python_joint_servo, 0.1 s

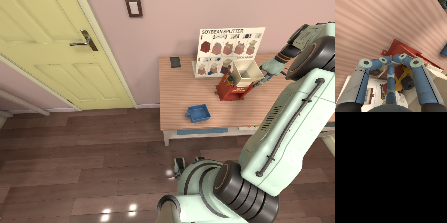R joints 38 45 60 10 83 -129, 460 -337 103, -15 22 -96, 5 98 21, 10, tips 0 -10 144, 12 6 146, -15 7 146. Torso joints 271. Base. Camera 36 207 620, 46 -2 -89, -5 -100 0
arm.servo_j([0.661, 0.794, 1.039, 0.167, 1.454, -2.248])
arm.gripper.move(0.010)
arm.move_thumb(0.000, -0.010, 0.144)
arm.move_index(0.012, 0.006, 0.146)
arm.move_middle(-0.015, 0.007, 0.146)
torso.move(0.271)
base.move(0.000, 0.000, 0.000)

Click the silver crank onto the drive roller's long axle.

arm.servo_j([0.652, 0.784, 1.058, 0.172, 1.449, -2.245])
arm.gripper.move(0.031)
arm.move_thumb(-0.001, 0.014, 0.128)
arm.move_index(-0.027, -0.009, 0.113)
arm.move_middle(0.025, -0.012, 0.110)
base.move(0.000, 0.000, -0.001)
